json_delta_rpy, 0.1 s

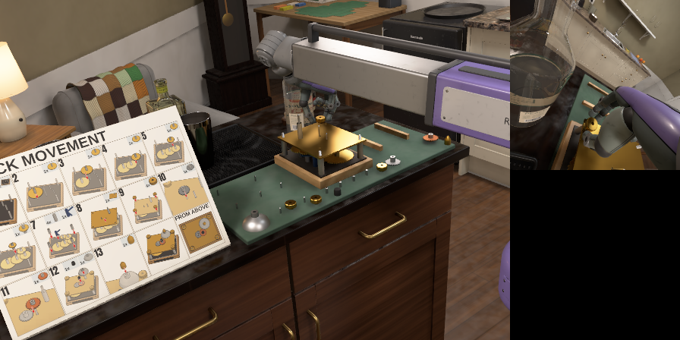R 786 263 104, 0 0 -100, 13 -99 0, 27, tips 16 27 122, 24 69 123, 7 68 123, -8 29 66, -17 31 57. Base. Camera -411 626 599, 88 -13 -45, -21 -97 -12

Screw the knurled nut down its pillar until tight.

{"arm": {"rotation": {"roll": 0.0, "pitch": 0.0, "yaw": 11.0}, "grip": 0.31, "ring": {"ring_x": 0.0, "ring_y": 0.0, "ring_z": 1.3}, "little": {"little_x": 0.0, "little_y": 1.0, "little_z": 4.4}}}
